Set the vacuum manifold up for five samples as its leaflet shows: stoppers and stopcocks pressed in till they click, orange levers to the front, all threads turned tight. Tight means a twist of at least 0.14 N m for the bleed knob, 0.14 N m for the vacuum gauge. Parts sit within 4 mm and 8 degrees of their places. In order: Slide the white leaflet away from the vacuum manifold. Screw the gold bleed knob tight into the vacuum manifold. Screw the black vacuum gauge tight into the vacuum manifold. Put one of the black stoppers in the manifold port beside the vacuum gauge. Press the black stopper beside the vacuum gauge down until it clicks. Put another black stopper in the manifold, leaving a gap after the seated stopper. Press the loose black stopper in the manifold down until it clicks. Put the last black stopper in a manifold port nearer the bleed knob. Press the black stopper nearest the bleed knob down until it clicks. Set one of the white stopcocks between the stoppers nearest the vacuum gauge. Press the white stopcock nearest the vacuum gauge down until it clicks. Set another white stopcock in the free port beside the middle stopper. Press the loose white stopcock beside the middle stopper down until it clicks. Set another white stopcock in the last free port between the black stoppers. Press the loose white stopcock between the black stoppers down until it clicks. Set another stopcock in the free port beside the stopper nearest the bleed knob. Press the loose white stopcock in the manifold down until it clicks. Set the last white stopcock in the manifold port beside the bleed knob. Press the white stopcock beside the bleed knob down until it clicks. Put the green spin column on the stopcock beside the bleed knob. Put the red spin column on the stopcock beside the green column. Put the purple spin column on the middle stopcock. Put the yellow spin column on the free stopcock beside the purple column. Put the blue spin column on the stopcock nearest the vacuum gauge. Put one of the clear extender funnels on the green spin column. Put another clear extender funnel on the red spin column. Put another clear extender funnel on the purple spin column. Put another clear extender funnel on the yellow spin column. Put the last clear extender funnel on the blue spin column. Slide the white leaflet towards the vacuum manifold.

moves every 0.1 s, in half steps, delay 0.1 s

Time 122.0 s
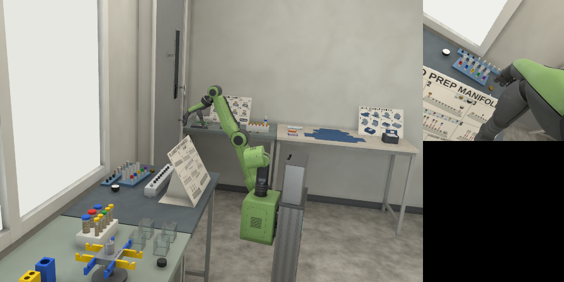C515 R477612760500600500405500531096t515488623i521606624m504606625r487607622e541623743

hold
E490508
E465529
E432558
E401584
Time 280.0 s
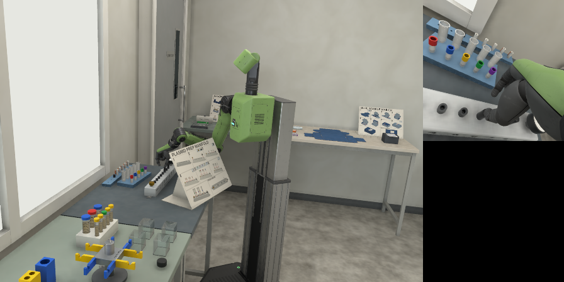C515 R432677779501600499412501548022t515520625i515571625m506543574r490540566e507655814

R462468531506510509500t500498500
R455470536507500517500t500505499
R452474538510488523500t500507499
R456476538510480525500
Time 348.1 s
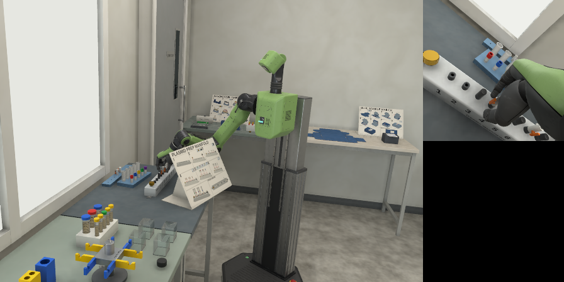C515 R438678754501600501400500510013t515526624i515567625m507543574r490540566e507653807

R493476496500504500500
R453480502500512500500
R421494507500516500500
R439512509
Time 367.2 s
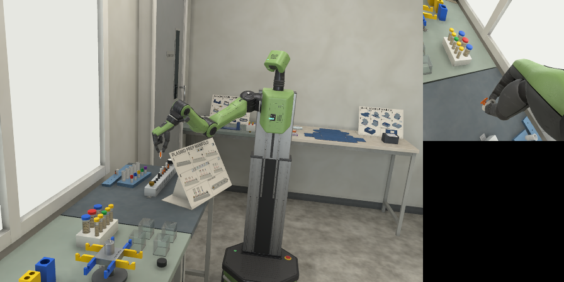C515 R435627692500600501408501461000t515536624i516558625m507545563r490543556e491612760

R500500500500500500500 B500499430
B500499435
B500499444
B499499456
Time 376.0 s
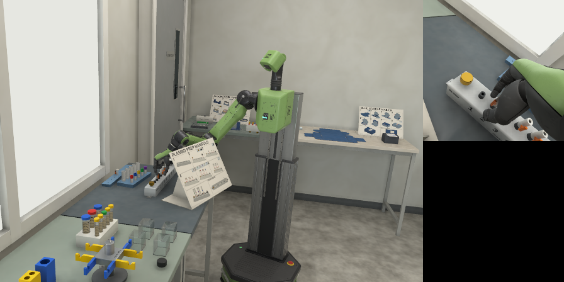C515 R434674737500599488400500494014t516526625i515567626m507543574r490540566e498644803

R440514498
R478524504
R505518507
R518506509
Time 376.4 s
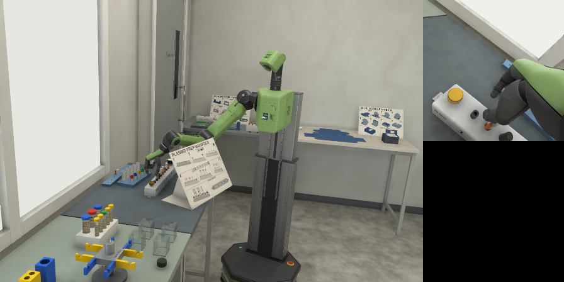C515 R425678737500599488400500497014t516526625i515567626m507543574r490540566e496642801

R519502508
R517502507
hold
R504498502
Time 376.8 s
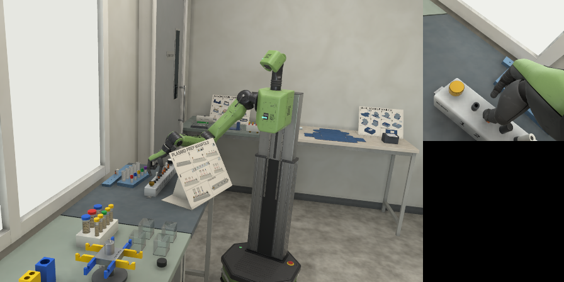C515 R428678738500599488400500497014t516526625i515567626m507543574r490540566e497644804

R499484497
R499474493
R497472496507494499500
R494480503513488500500
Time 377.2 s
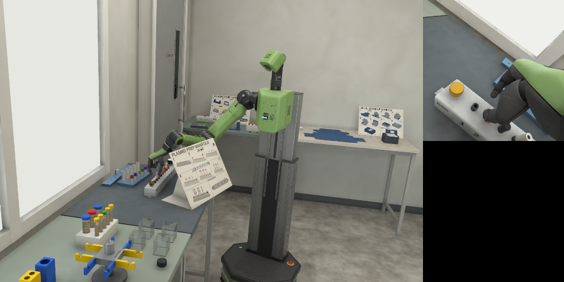C515 R428675737500599489400500497014t516526625i515567626m507543574r490540566e496642802

R489490512515486501500
R488500519515488501500
R491502513
hold
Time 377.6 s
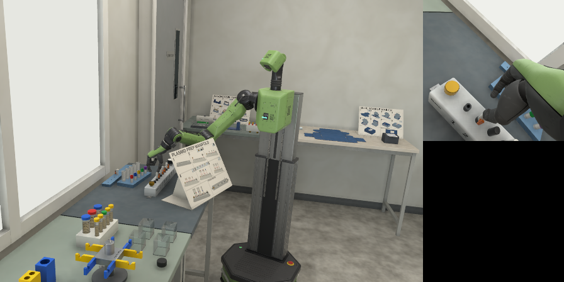C515 R426673741500600500401500488014t516526625i515567626m507543574r490540566e494641802

hold
hold
R499506502
R501512503
R500516504
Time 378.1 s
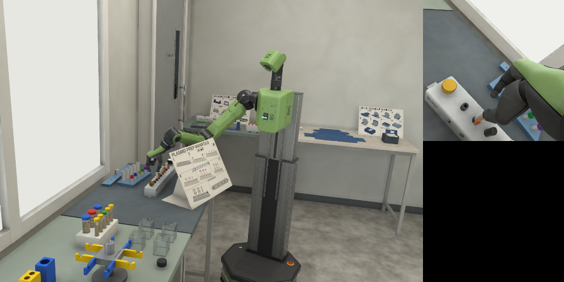C515 R426673741500600499401500488014t516526625i515567626m507543574r490540566e494641802

R499522506t499500500
R498528508503500499500
R497534510
R495538513t499500500
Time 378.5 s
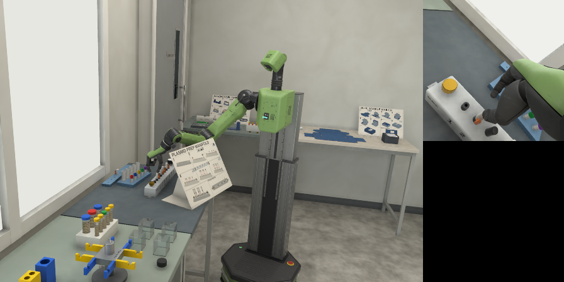C515 R426674741499600499401499488013t515527624i515567626m507543574r490540566e495641802

R496542516
R496544516
Rt499498501
hold
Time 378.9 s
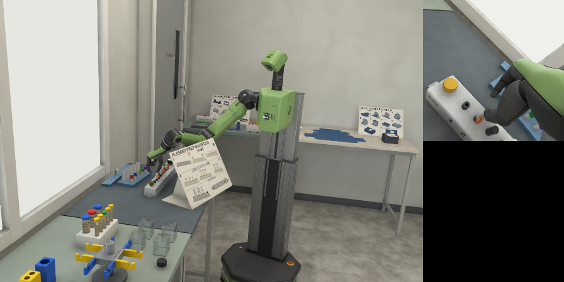C515 R426674740499600499401499488012t514528623i515567626m507543574r490540566e495641802

Rt500496502
R493540517t501492502i500504500
R494528515t501491502
R494514511t501490503
R494498506t501489503
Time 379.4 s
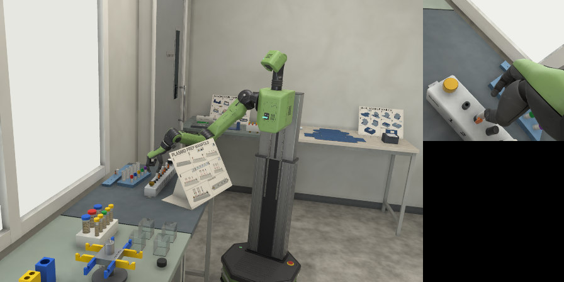C515 R426674741500600500401500488015t515527624i516571626m507544574r490540566e494641801

R497482505502502501500t501489502
R494464515499508502500
R487446529499516502500t500502499
R479434541500524500500t500505499
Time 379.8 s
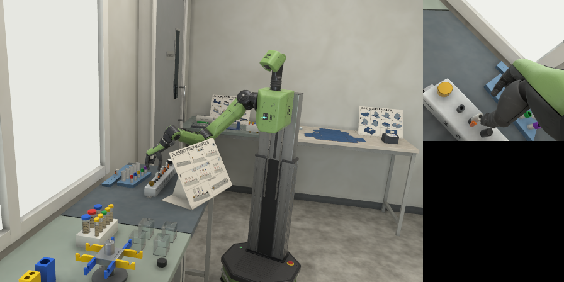C515 R424667743500600500400500494025t515517626i515571626m507544574r490540566e492639802

R473424547500528500500
R470418548500528500500
R471418550500528500500
R472414553500526500500
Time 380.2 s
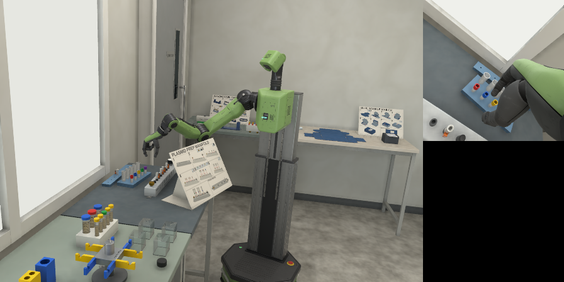C515 R418650753500600500401500515021t516521625i515571626m507544574r490540566e485631804

R472414553500524500500
R471416550500520500500
R470416552500518500500
R472416553501514498500
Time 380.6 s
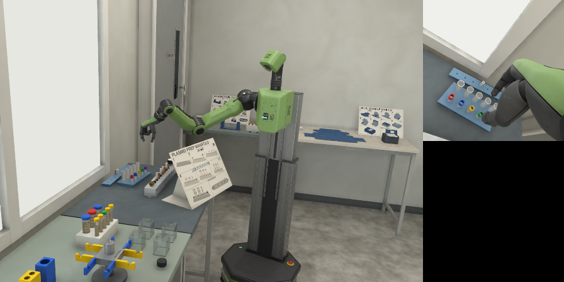C515 R412632764500600500405500530021t516521625i515571626m507544574r490540566e479621805

R472418553501510498500
R475424548500506500500
R479434541
R490462524
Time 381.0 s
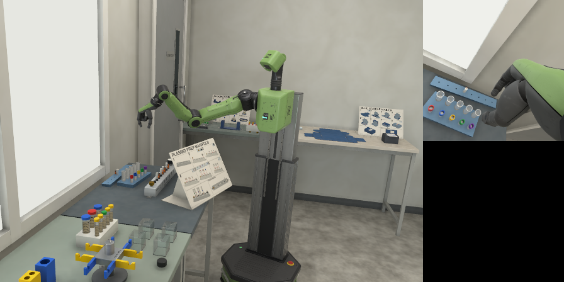C515 R406616774500600500407500535021t516521625i515571626m507544574r490540566e474610807

R497488510
hold
hold
hold
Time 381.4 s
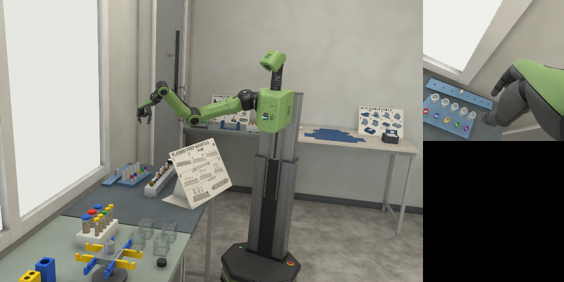C515 R406614776500600500407500535021t516521625i515571626m507544574r490540566e473609807

hold
B500500504
B500500515
R501500498 B500500532
R501500494 B500500548
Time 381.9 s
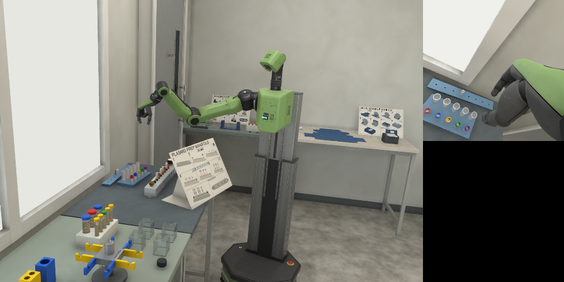C515 R407614771500600500406500533021t515521625i515571626m507544574r490540566e474609802

B500500560
R503500495 B500500567
B500500570
B500500567
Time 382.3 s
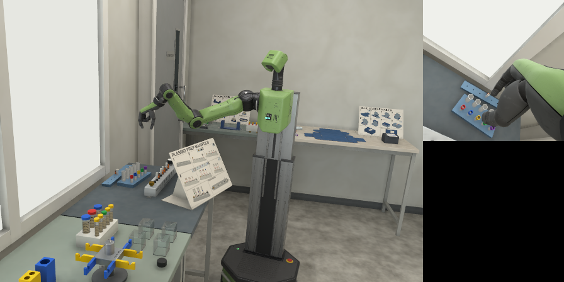C515 R419614736500600500401500515021t515521625i515571626m507544574r490540566e479609778

R502500501 B500500560
B500500550
B500500536
R497498503 B500500520
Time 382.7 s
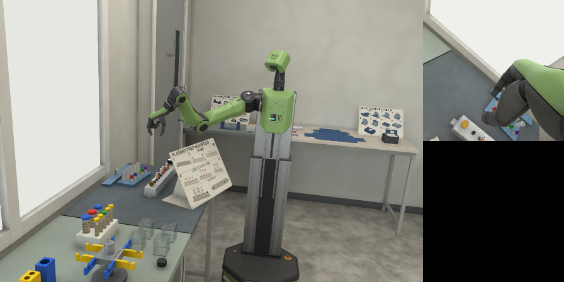C515 R435614707500600500400500498021t515521625i515571626m507544574r490540566e487609761

B504500506
R497498505 B514500499
R499500498 B529500499
B543500500
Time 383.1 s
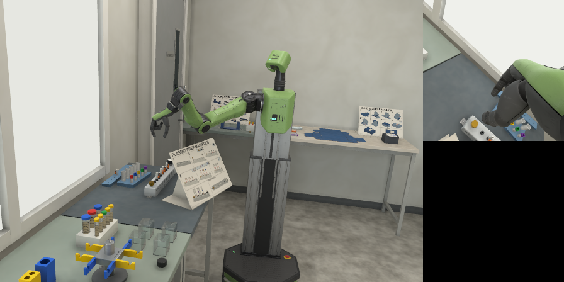C515 R437613702500600500400500496021t515521625i515571626m507544574r490540566e486609754

B553500500
B558500500
B559500500
B556500501
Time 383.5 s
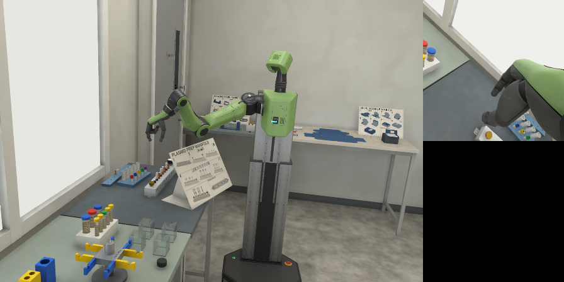C515 R435614677500600500400500496021t515521625i515571626m507544574r490540566e484609730

B547500500
B535500500
B521500500
B509500499
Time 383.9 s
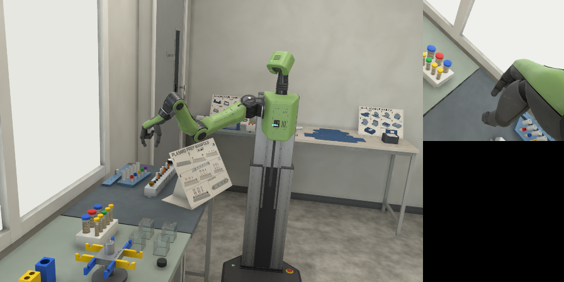C515 R433615658500600501400500496021t515521625i515571626m507544574r490540566e483609714

B506500492
B512500481
R499500498 B523499468
R496506493 B532499458
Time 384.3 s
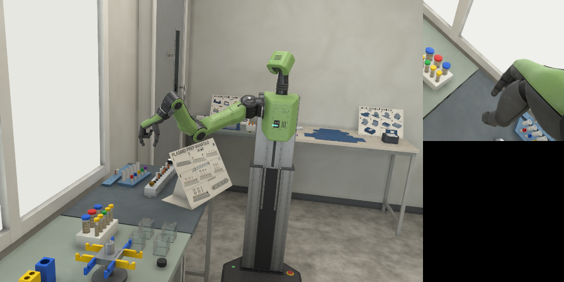C515 R429613661500600500400500500021t515521625i515571626m507544574r490540566e479609714

B539498449
R499502499500500500500 B544498441
R499498504 B550497434
B554497429
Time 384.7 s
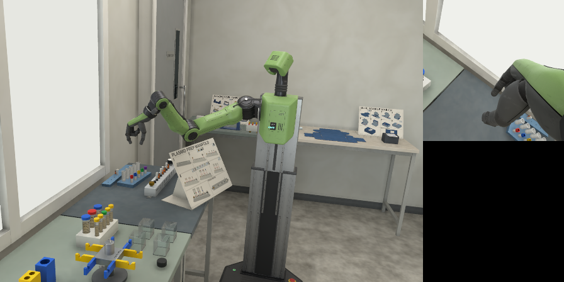C515 R410614671500600500401500516021t515521625i515571626m507544574r490540566e468609717

B558496423
R498502496 B560496421
B560495420
R500500504 B560495421
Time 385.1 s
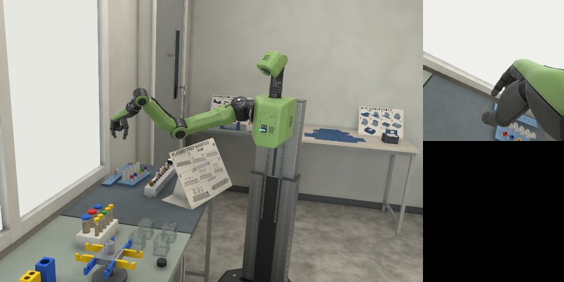C515 R387614691500600500408500538021t515521625i515571626m507544574r490540566e453609723

B557496425
R501500503500500500500 B554496430
B550496434
B545497441
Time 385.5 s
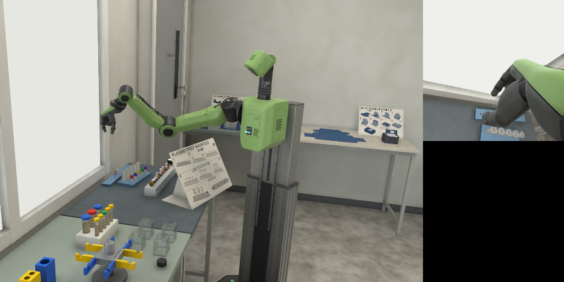C515 R369614717500600501419500558021t515521625i515571626m507544574r490540566e442609732

B538498451
R502498498 B531498460
B523498470
B515499482
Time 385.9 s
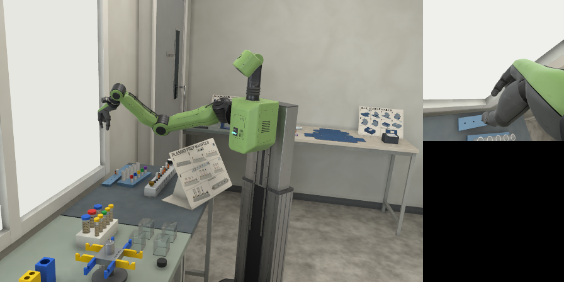C515 R361614735500600500428500570021t515521625i515571626m507544574r490540566e436609738

B506499493
R504498498
R504498498
R502500500500500500500
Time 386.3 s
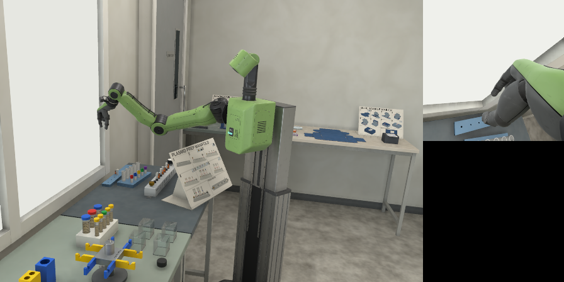C515 R360614736500600500429500570021t515521625i515571626m507544574r490540566e435609738

hold
hold
hold
hold
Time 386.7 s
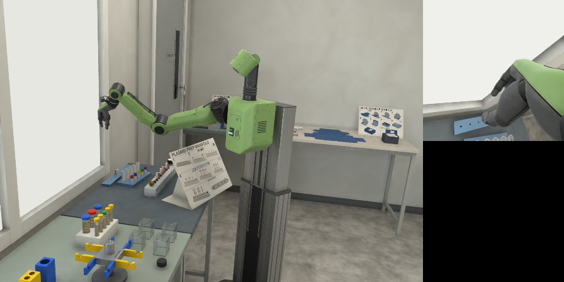C515 R360614737500600500429500571021t515521625i515571626m507544574r490540566e435609738

R505524514502510502500 B500500500
R506554530504522504500
R507578545511524509500
R511588551517518513500
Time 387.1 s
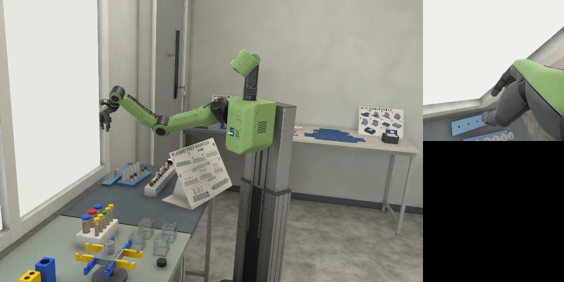C515 R361622741498600502437497577021t515521625i515571626m507544574r490540566e438614743

R513594553521512515500
R513596553521506515500
R512596555515506511500
R510596555508512505500
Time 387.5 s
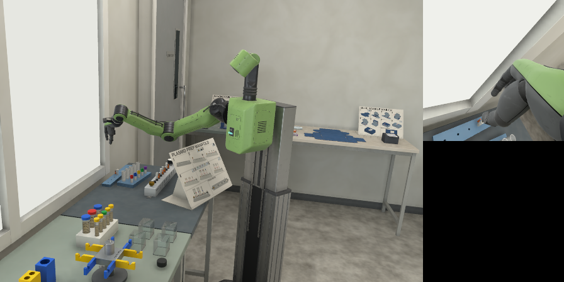C515 R363642753488598518444479580021t515521625i515571626m507544574r490540566e449623755

R507586551496522500500
R505572542490530495500
R504558536486534493500
R504550532486534493500
